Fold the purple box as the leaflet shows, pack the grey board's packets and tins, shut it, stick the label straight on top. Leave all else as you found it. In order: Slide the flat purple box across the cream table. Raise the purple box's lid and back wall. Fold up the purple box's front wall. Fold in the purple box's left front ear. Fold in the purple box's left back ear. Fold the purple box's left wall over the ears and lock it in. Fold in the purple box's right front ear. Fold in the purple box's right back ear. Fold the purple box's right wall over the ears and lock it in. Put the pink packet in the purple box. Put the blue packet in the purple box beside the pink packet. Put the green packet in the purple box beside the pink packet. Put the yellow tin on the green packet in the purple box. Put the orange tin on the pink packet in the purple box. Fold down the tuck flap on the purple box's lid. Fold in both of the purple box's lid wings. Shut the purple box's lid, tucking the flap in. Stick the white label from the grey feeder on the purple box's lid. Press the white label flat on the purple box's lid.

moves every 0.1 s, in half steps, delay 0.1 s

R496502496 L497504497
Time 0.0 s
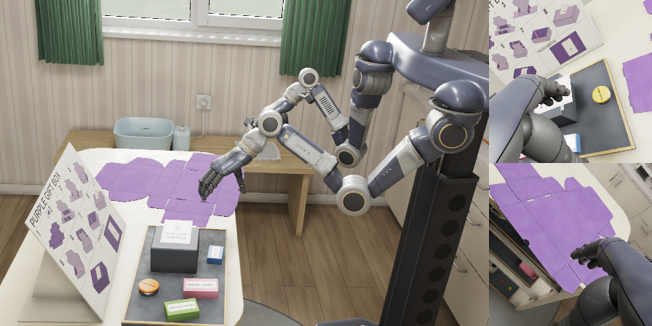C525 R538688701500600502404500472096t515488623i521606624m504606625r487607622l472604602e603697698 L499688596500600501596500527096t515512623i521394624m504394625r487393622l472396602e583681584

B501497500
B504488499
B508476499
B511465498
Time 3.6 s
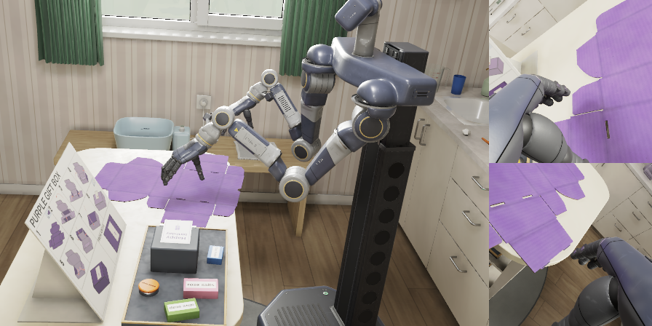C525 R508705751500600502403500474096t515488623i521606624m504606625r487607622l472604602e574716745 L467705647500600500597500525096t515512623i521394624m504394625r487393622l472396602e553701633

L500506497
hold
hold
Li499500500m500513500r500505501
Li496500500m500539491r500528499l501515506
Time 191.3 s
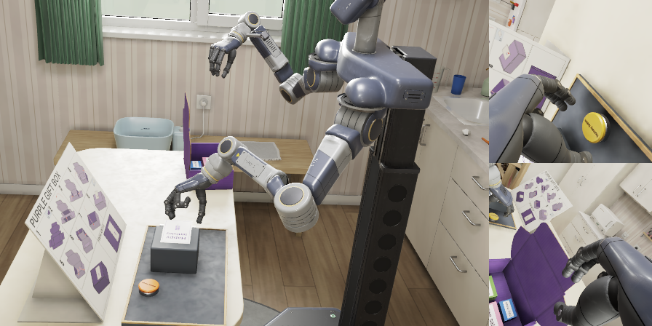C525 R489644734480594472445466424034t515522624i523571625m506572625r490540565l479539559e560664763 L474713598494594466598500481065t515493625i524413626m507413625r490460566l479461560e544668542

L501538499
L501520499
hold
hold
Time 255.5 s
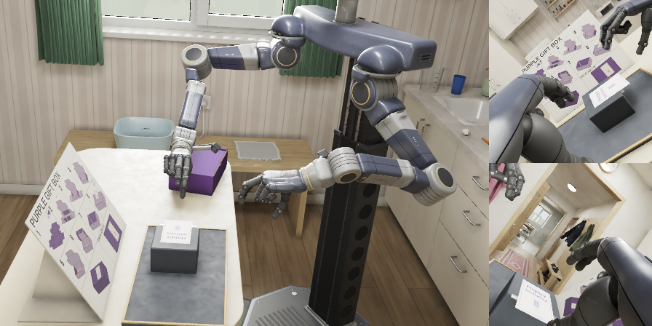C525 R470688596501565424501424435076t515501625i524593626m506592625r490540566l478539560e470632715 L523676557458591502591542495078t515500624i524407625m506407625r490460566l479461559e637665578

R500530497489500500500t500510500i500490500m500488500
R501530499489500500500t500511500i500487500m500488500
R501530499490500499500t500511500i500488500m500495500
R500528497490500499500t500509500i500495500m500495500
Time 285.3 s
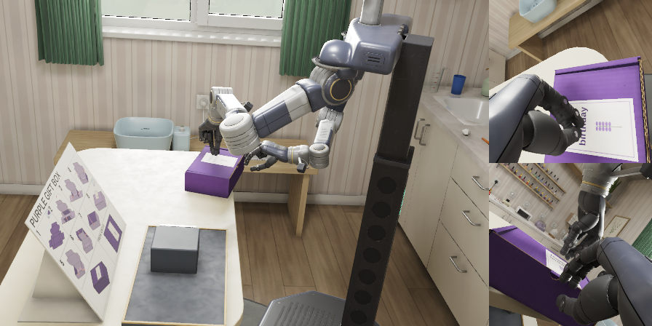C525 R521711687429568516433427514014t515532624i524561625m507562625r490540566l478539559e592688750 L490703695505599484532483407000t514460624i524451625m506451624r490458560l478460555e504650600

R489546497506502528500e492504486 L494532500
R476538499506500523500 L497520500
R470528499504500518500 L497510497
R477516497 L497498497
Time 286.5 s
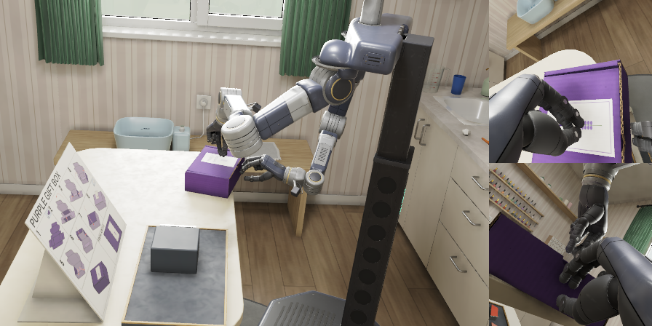C525 R517719688416550520451413511014t515532624i524561625m507562625r490540566l478539559e594690742 L497703694505599484532483407000t514460624i523451625m506451624r490458560l478460555e506650598

L494532500
L496520499
hold
hold
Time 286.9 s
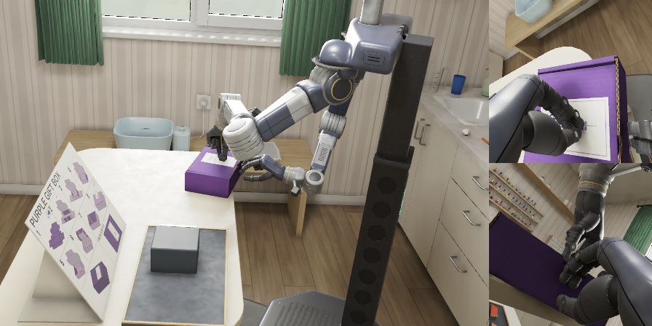C525 R517719688416550520451413512014t515532624i524561625m507562625r490540566l478539559e594690742 L497707694505599484532483407000t514460624i523452625m506451624r490458560l478460555e507652598

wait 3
R494504494
hold
R494504494
hold
hold
L496496496
L494480497
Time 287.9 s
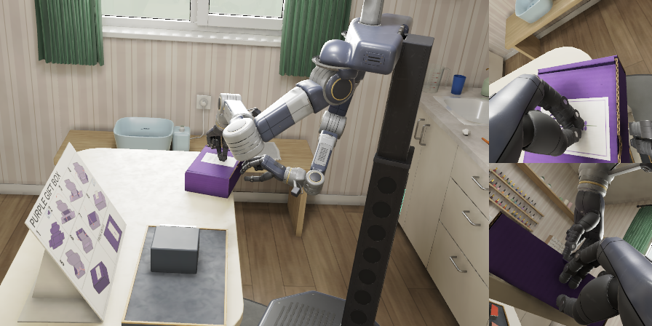C525 R517720688416550520451413512014t515532624i524561625m507562625r490540566l478539559e594690742 L497707694505599484532483407000t514460624i523452625m506451624r490458560l478460555e507652598

L484476501
R492502494 L476482504e479476518
R483504497 L472484506
R472504500 L469486506
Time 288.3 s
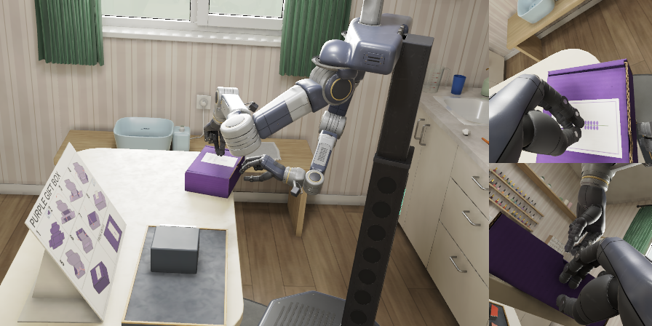C525 R517719688416550520451413511014t515532624i524561625m507562625r490540566l478539559e594690742 L494702694505599484532483407000t514460624i523451625m506451624r490458560l478460555e505650599

R466504500 L469486506
R465504499i500501500m499500500 L473488504
R463504497 L482494501
R463504500i500502500 L492500500
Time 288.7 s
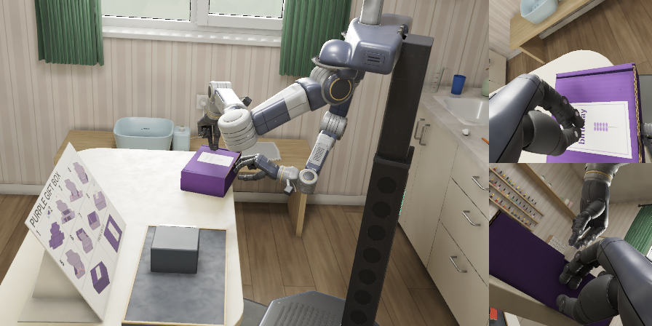C525 R512720689416550520451413512014t515532624i524560625m507561625r490540566l478539559e595690741 L489698696505599484532483407000t514460624i523451625m506451624r490458560l478460555e503647601

R465504499e482496516
R463504497
R460504497i500502501
R463504497500498500500e480494514
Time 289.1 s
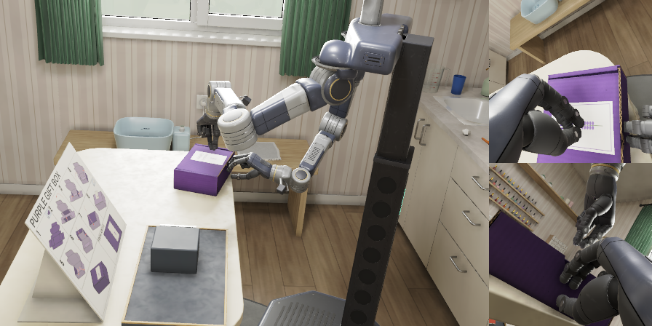C525 R506720691416550520451413511014t515532625i524561625m506561625r490540566l478539559e594691740 L488698696505599484531483407000t514460624i523451625m506451624r490458560l478460555e503647601

R463506497e477494517
R467506499e486496511
R487506493
R507504487
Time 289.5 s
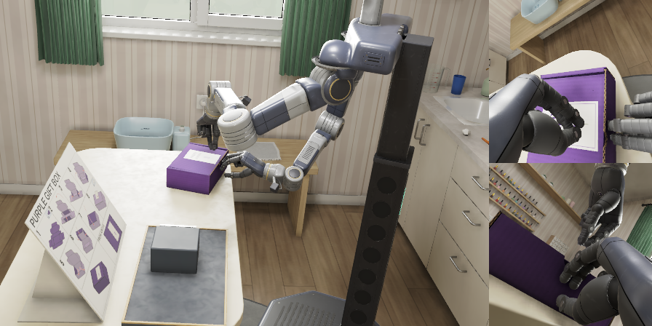C525 R500719692416550519451413511014t515532625i523562626m506561625r490540566l478539560e591690740 L488698696505599484532483407000t514460624i523451625m506451624r490458560l478460555e503647601

R518502484i500499500
R517502486
R506504489
R496506490
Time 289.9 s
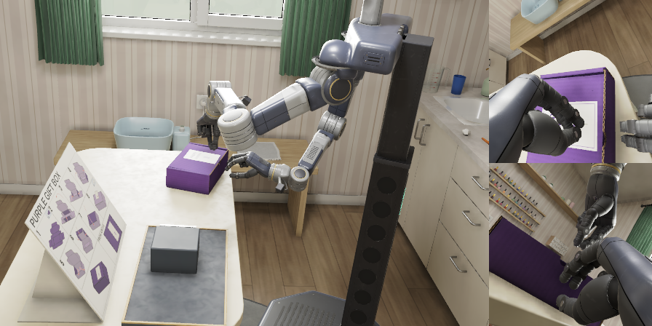C525 R505719691416550519451413511014t515532625i524561626m506561625r490540566l478539559e593690741 L488698696505599484532483407000t514460624i523451625m506451624r490458560l478460555e503647601

hold
R492504492
hold
hold
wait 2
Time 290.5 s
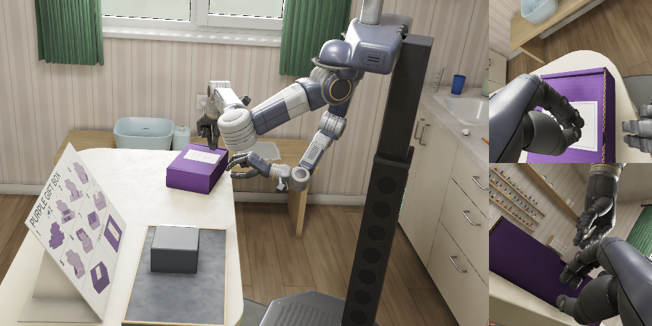C525 R505719691416550519451414511014t515532625i524561626m506561625r490540566l478539559e594690741 L488698696505599484532483407000t514460624i523451625m506451624r490458560l478460555e503647601

L497504497
hold
R493504493
hold
hold
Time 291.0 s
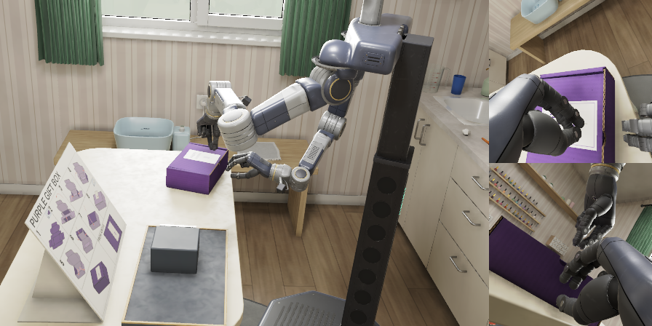C525 R505719691416550519451414511014t515532625i524561626m506561625r490540566l478539559e593690741 L488698695505599484532483407000t514460624i523451625m506451624r490458560l478460555e503647601

L496516504
L496528507500502500500
L496534504
L496534501499502499500
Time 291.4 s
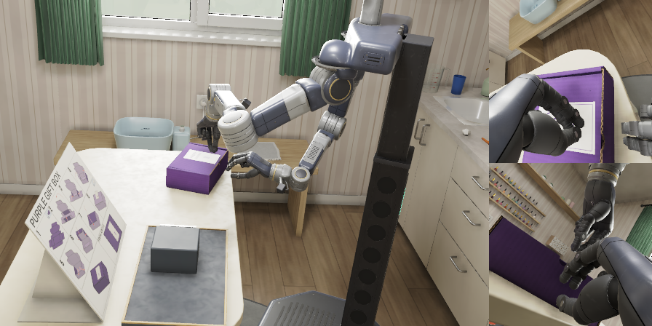C525 R505719691416550519451414511014t515532625i524561626m506561625r490540566l478539559e593690741 L488701697505599484531483406000t514460624i523451625m506451624r490458560l478460555e503648602

L497528500
L497522500
L496520499
L496518499
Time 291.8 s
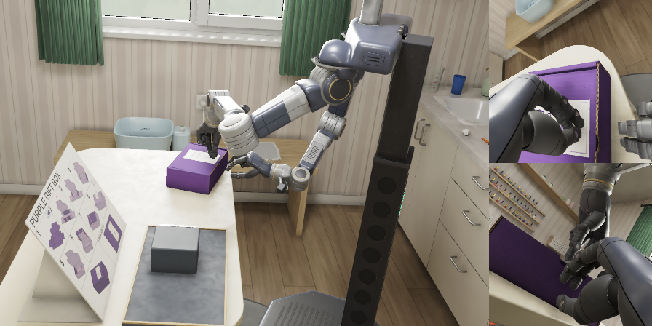C525 R505719691416550519451414511014t515532625i524561626m506561625r490540566l478539559e593690741 L488706697505598483530482406000t514460624i523451625m506451624r490458560l478460555e504651603

L496512499e493492507
L497510497500500500500
hold
hold
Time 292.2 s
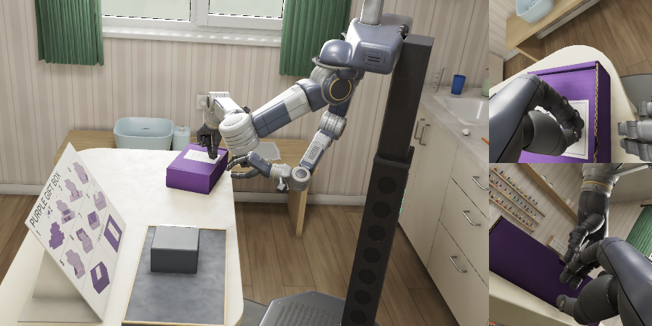C525 R505719691416550519451414511014t515532625i524561626m506561625r490540566l478539559e593690741 L488707697505599484530483406000t514460624i523452624m506451624r490458560l478460555e504651603

R490490493 L496496496
R492470494t500496500i500504500m500504500 L497480494t500498499i500499500
R497442511500500497500t500488500i500512500m500512500 L496450487504498501500t499507500i502491502m500491502r500501501l501500501
R503422531500496494500t500480500i500520500m500520500 L496430473510496504500t499525502i503475503m501473503r500500502l501501503
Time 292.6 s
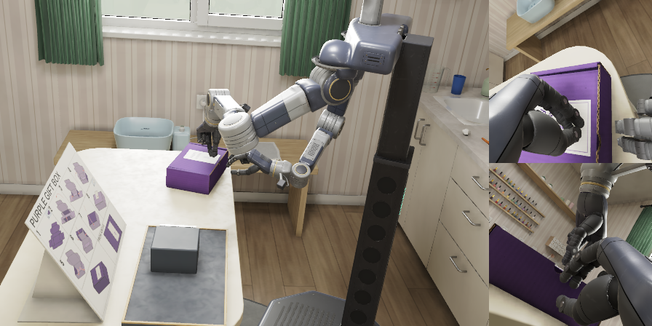C525 R505714691416550519451414511019t515530625i524564626m506564625r490540566l478539559e592690743 L488703696505599484530483406000t514460624i523451625m506450624r490458560l478460555e504650602

R510430558500488486500t500477500i500523500m500523500 L494436449517492508500t500535500i501467501m500465501r500499503e525482435
R517446579501482479500 L494452432523488511500t501529499i500472498r500499503l500501503e551496415
R520456591503482475500 L494466424525486511500t501515498i498483497m499484498r500500502
R520460593501482473500 L496474422525486511500t500505500i499492499m500493499l500500502
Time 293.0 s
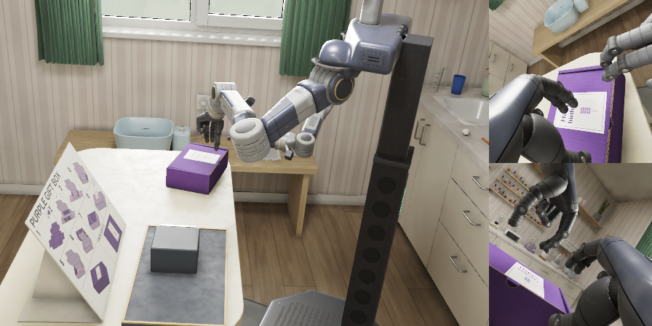C525 R508700703420558513442419507065t515507625i524587626m506587625r490540566l478539560e584678767 L487691687499600496537497407058t514491625i525419627m507417626r490458563l479461558e511648587

R520460593500480475500 L494476424525486511500t500501500r500501501
R518458592500480475500 L496476425525486511500
R517460593500480475500e590328591 L496476425525488511500t501499500r500501501e615508448
R517460593501480476500e630334559 L494476424525488511500r500501501e619502458
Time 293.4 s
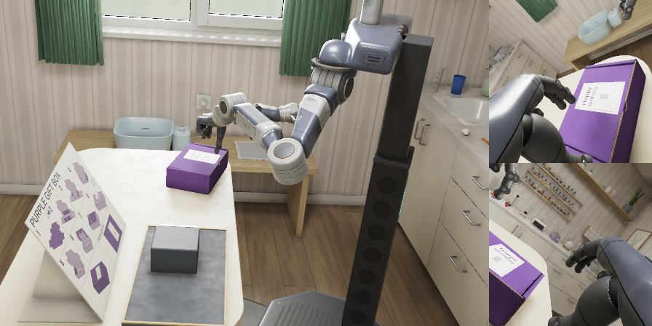C525 R514691725432573502427432497069t515505625i524589626m506589625r490540566l478539560e588648794 L487684671489598516546519414071t514496624i524411626m506410625r490459565l479461560e535654570

R518460592501480476500e632328530 L494478424525486511500e622502469
R517460588501480476500e623332501 L494480429524488513500e615504484
R513462581501480476500e630378477 L493490453516494507500
R508468574500482477500
